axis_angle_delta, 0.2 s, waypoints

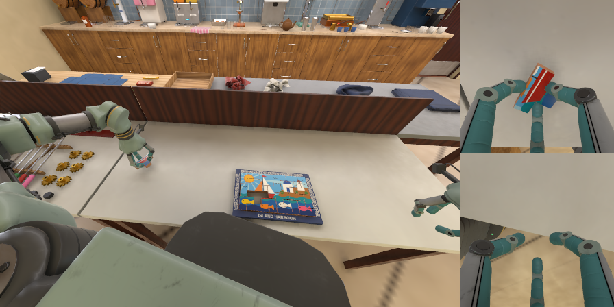R 431 -465 141, 0 0 -100, -3 -100 0, 44, tips 0 -30 146, 26 15 147, -26 15 146. L 386 537 52, 0 0 -100, 69 -72 0, 32, tips 0 22 147, 24 -14 147, -20 -11 147. Base. Head 19 48. Camera 99 27 588, 63 21 -75, 32 -95 0

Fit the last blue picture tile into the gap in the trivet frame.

right position: 0.0 0.0 0.0; rotation: 1.00 0.07 -0.01 0.1; gripper: 4.4; thumb: 0.0 0.1 0.0; index: 0.0 0.0 0.0; middle: 0.0 0.0 0.0
left position: 0.2 -7.9 0.6; rotation: 0.00 0.01 -1.00 9.1; gripper: 1.7; thumb: 0.0 -1.3 -0.5; index: -1.6 1.0 -0.7; middle: 1.5 0.8 -0.7
base: 0.0 0.0 0.0
head: -0.1 0.0
